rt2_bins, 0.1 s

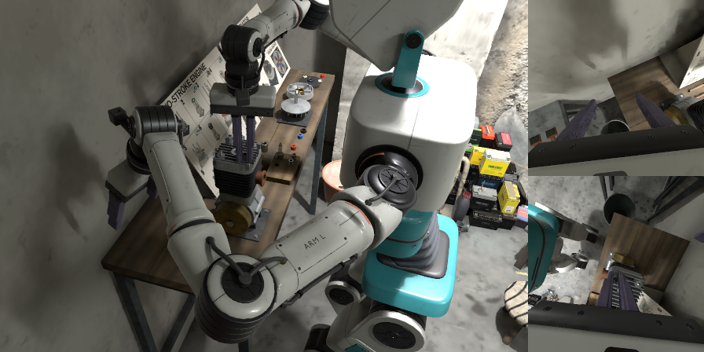R 361 104 252, 1 1 -100, 96 28 1, 12. L 509 318 229, 41 -7 -91, -18 -98 0, 93. Base. Camera 34 773 824, 29 -70 -65, -92 -39 0

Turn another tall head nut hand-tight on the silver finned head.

0 128 128 128 128 128 86 255 128 128 128 128 128 128 70 128 128 128
